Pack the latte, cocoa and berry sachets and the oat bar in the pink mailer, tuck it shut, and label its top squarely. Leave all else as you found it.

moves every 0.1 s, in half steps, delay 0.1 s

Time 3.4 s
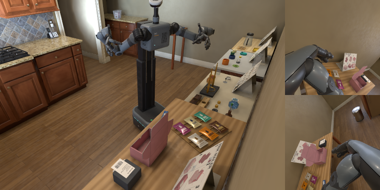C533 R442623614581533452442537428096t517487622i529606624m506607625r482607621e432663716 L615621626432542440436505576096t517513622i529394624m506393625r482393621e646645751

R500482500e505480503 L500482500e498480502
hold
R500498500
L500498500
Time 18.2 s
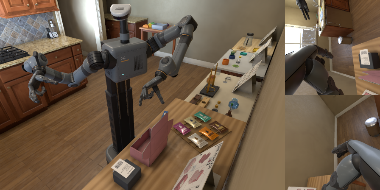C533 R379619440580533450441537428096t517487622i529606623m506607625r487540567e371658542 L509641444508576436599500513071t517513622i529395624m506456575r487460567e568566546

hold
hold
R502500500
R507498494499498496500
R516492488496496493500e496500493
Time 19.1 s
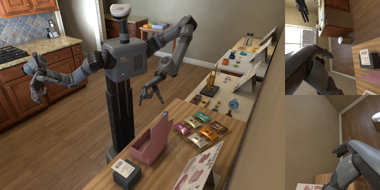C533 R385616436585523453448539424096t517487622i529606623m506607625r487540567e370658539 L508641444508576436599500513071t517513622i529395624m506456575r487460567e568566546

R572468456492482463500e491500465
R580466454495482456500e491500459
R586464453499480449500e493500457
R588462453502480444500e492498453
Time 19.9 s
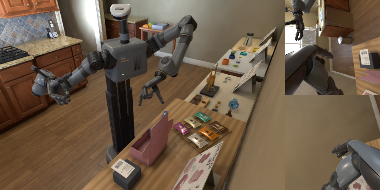C533 R420600416588458477506557418096t517487622i529606623m506607625r487540567e366657520 L508641444509576436599500513071t517513622i529395624m506456575r487460567e568566546

R583512437545486435500e496486444
R591528440554486435500e500484441
R604538449561482440500e503484438
R622540468568472443500e508482431
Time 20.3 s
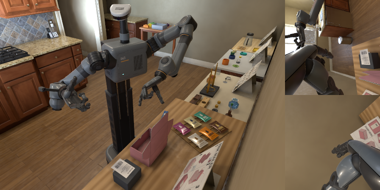C533 R437600403563429468545566440096t517487622i529606623m506607625r487540567e366654508 L508641444509576436599500513071t517513622i529395624m506456575r487460567e568566546

R639542489574464445500e511480428
R646546504582462452500e516476423
R647550508587462459500e521468416
R636554504587466469500e522456413
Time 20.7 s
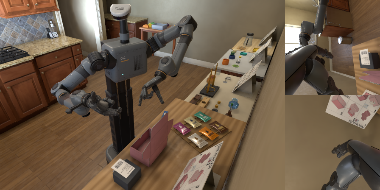C533 R465609398544432442580559491096t517487622i529606623m506607625r487540567e369651492 L508641444509576436599500513071t517513622i529395624m506456575r487460567e568566546

R621562501588472479500e523444417
R602570501588480490500
R582580503584486499500
R560586504579494506500e517430445
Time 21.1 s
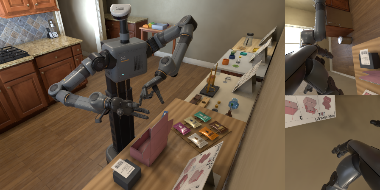C533 R492624397549469419586533539096t517487622i529606623m506607625r487540567e375642475 L508641444509576436599500513071t517513622i529395624m506456575r487460567e568566546

R537588502576502510500e515432456
R519590504572506513500e512428463
R498584502566512514500e512426469
R482578502561516516500e510434478
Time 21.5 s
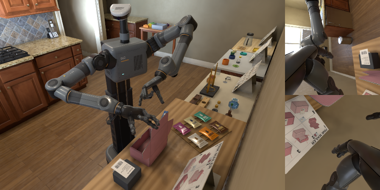C533 R501645398549518415585511552096t517487622i529606623m506607625r487540567e378629465 L508641444509576436599500513071t517513622i529395624m506456575r487460567e568566546

R472568502552520515500e503438487
R465558501546520515500
R461550500541520512500
R464540502535520511500e500466498
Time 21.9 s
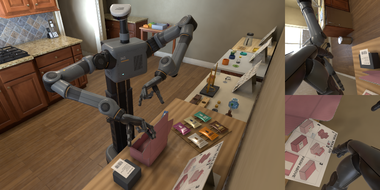C533 R496661398534556424591502542096t517487622i529606623m506607625r487540567e379617462 L508641444509576436599500513071t517513622i529395624m506456575r487460567e568566546

R466532503529518510500e502470500
R472522502522514508500e502474500
R478518503517510504500e502480500
R486510501511508502500
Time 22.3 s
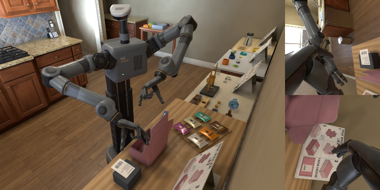C533 R488669398520573435595500530096t517487622i529606623m506607625r487540567e379610462 L508641444508576436599500513071t517513622i529395624m506456575r487460567e568566546

R492504502504504501500
R498502500
hold
hold
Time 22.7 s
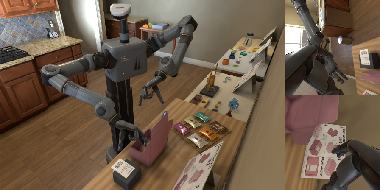C533 R486671399517577438596500527096t517487622i529606623m506607625r487540567e379609462 L508641444508576436599500513071t517513622i529395624m506456575r487460567e568566546

hold
E509505
E532517
E564535
E598553
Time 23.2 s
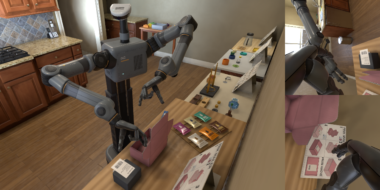C533 R486671399517576438596500527096t517487622i529606623m506607625r487540567e379609462 L508641444508576436599500513071t517513622i529395624m506456575r487460567e568566546

E625568
E639576
E640576
E628570
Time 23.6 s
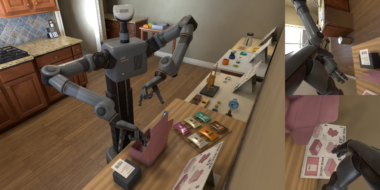C533 R486671399518576438596500527096t517487622i529606623m506607625r487540567e379609462 L508641444508576436599500513071t517513622i529395624m506456575r487460567e568566546

E602556
E566536
hold
hold
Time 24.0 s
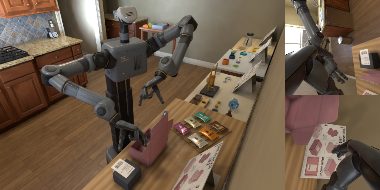C533 R486671399518576438596500527096t517487622i529606623m506607625r487540567e379609462 L508641444508576436599500513071t517513622i529395624m506456575r487460567e568566546

hold
hold
hold
hold
L507508510500498500500t500499500i500504501
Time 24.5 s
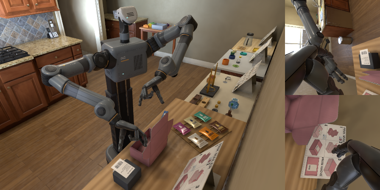C533 R486671399518576438596500527096t517487622i529606623m506607625r487540567e379609462 L508641444508576436599500513071t517513622i529395624m506456575r487460567e568566546

L519518523500496500500i500505502
L535534541501494501500t500494502i499508503m500500499r500499498
L550548557501492501500t500496502i500501501m500501500r500500499
L561558569500490503500
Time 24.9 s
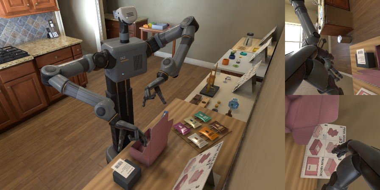C533 R486671398518576438596500527096t517487622i529606623m506607625r487540567e379609462 L513646450510577437599500517065t517510623i528401626m506456575r487460566e572568550

L564560572500488503500r500500501
L564560572503488503500
L561560569503488503500
L559562568501488501500m500499500
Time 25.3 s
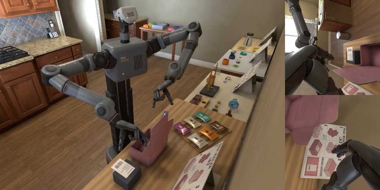C533 R486671399518576438596500527096t517487622i529606623m506607625r487540567e379609462 L527659465514577438597503525063t517508623i528400626m506457575r487460567e583579565

L562564568503488500500
L565562568503490503500
L567562566503488503500
L565564565501488501500
